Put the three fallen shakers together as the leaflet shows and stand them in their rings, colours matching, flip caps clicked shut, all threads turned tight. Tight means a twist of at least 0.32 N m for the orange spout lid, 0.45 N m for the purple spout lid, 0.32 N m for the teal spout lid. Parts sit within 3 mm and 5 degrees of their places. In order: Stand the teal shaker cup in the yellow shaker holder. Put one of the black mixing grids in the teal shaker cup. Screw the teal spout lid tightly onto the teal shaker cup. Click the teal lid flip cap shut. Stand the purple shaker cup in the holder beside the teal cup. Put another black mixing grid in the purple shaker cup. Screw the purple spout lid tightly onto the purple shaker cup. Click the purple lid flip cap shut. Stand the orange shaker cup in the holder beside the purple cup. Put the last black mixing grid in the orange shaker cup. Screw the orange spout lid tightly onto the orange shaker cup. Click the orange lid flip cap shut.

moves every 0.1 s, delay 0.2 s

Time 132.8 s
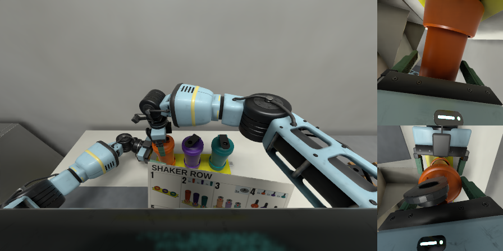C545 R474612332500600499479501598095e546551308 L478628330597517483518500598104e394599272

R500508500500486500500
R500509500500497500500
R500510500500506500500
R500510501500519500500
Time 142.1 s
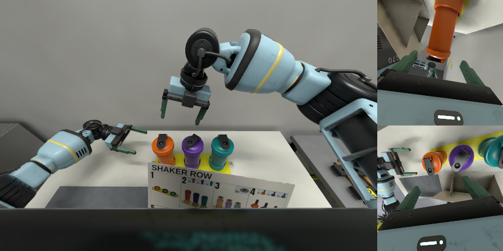C545 R494570327473596499596527502105e580537309 L447612336597517483518500598106e382587271

hold
hold
hold
hold
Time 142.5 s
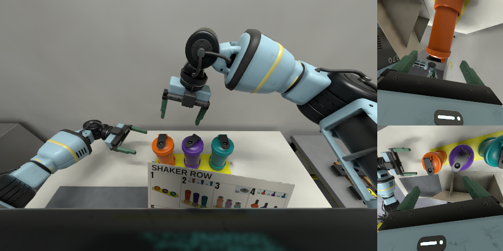C545 R494570327473596499596527502105e580537309 L447612336597517483518500598106e382587271

hold
hold
hold
hold
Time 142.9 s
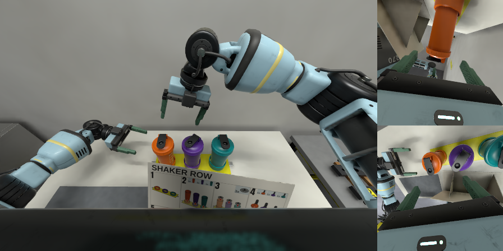C545 R494570327473596499596527502105e580537309 L447612336597517483518500598106e382587271

done
